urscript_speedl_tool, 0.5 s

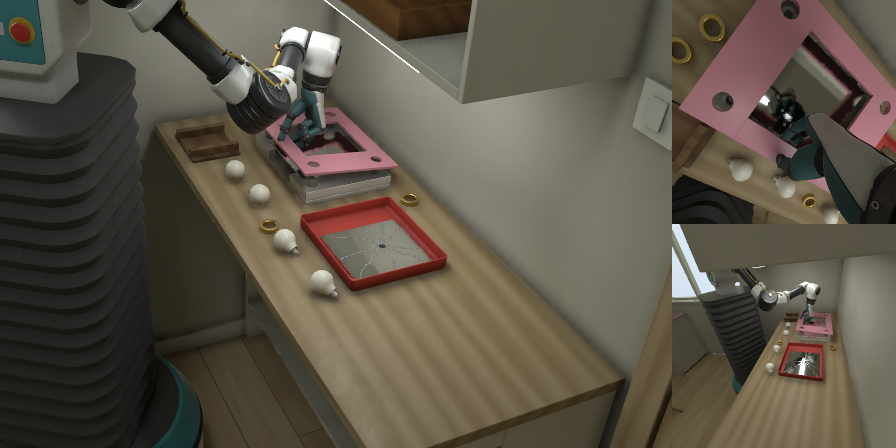R -67 939 1763, -70 62 -35, 58 78 24, 6, tips 15 44 122, 23 66 125, 6 65 124, -10 43 56, -22 42 51. Base. Camera 1033, 3 55 83, 100 -6 0

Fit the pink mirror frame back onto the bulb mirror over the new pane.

speedl(in_tool([0.001, 0.014, 0.012, 0.02, 0.00, 0.00]), a=5)
rq_move(255)
set_thumb([0.000, 0.000, 0.000])
set_index([0.000, 0.000, 0.000])
set_middle([0.000, 0.000, 0.000])
set_ring([0.000, 0.000, 0.000])
set_little([0.000, 0.000, 0.000])
set_base([0.000, 0.000, 0.000])
